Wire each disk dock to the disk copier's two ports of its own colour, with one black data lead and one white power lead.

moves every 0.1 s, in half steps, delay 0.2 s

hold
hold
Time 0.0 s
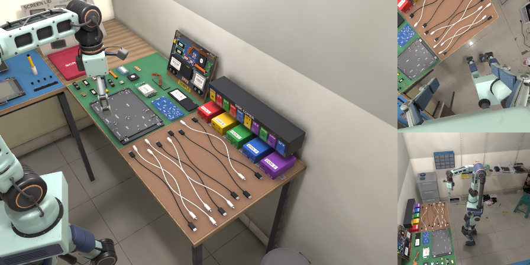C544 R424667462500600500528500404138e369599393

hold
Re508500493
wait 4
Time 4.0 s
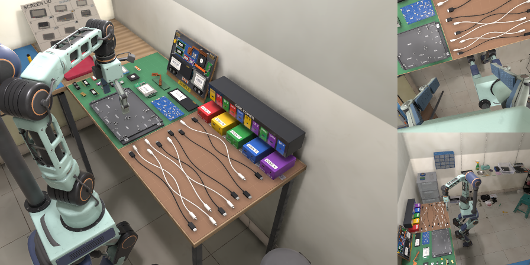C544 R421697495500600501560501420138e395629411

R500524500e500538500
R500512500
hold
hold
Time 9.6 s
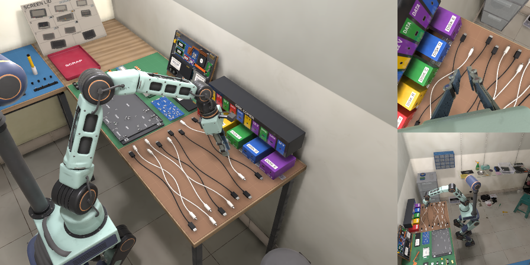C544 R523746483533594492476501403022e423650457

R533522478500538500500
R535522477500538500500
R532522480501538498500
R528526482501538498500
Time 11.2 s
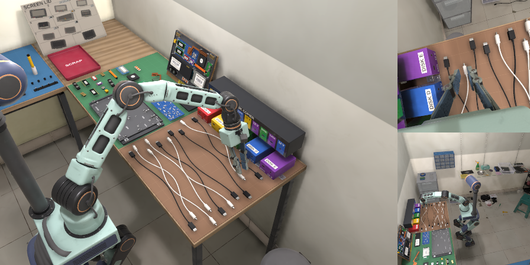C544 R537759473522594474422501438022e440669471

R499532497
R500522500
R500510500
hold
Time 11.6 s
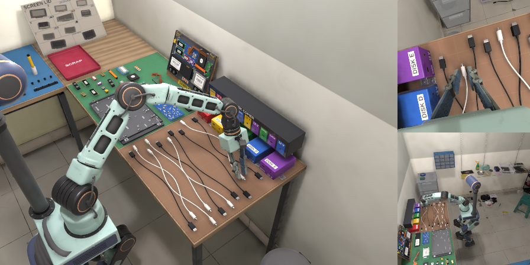C544 R537766473522594474421501439022e441672473

hold
R500500500502500501478
hold
hold
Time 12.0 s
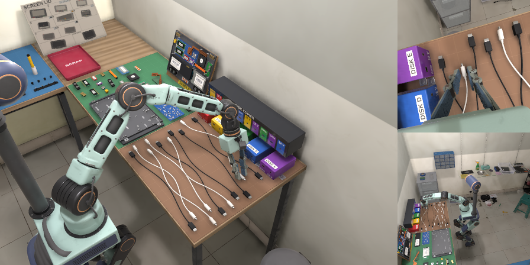C544 R537767473522594474421501439021e441672473

hold
hold
hold
hold
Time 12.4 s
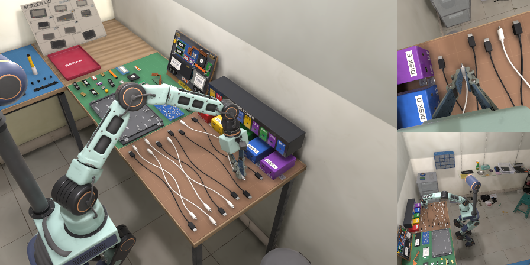C544 R537767473521594474421501439010e441671473

hold
R499486502498498499500
R498472504498492499500
R498466510500482500500
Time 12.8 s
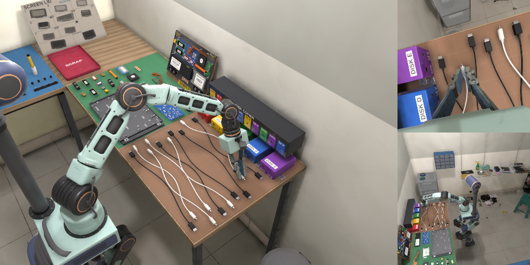C544 R537767473521594474421501439010e441671473

R496468514499472502500
R496466518499464502500
R495464520500462500500
R492468521500462500500
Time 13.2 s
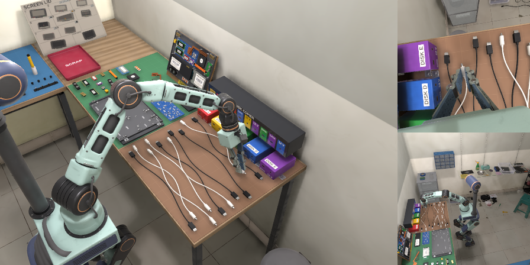C544 R536759475525594477432500427010e438667470

R489474524500462500500
R487482527500464500500
R485488528502462501500
R479496530500462500500
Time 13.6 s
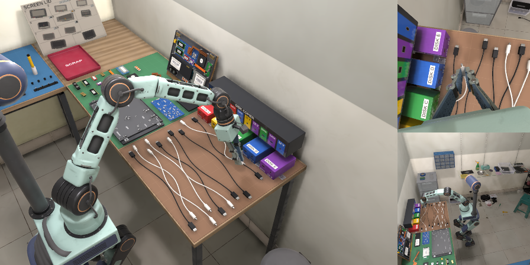C544 R534752481532594487459501409010e433659464

R478500534500462500500
R477502535500462500500
R478500532502462501500
R476500533502464501500
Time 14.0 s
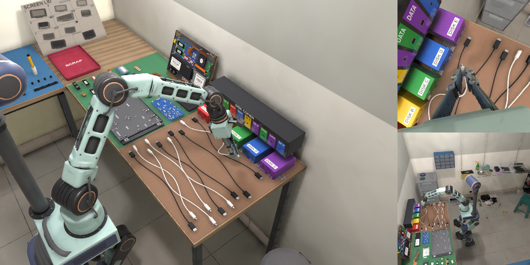C544 R530752487534594495483501401010e430655461

R476502533500464500500
R476502533500462500500
R478502534500462500500
R480504533502464501500
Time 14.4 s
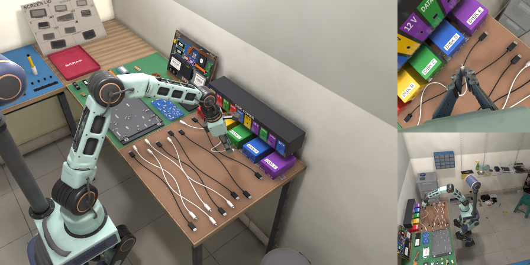C544 R525752494534594505512501401010e428652456

R485508533502464501500
R496514527500466500500
R506520525499468502500
R517526521499470502500
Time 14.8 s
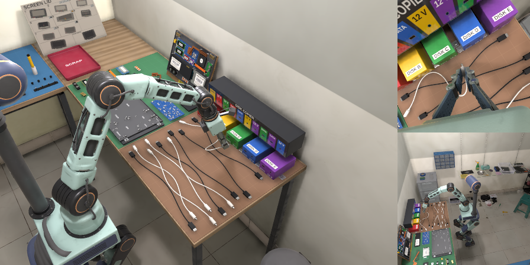C544 R521754501532594514539501408010e429650453

R522526519502474501500
R522520519502480501500
R519514516500488500500
R511506510501494498500
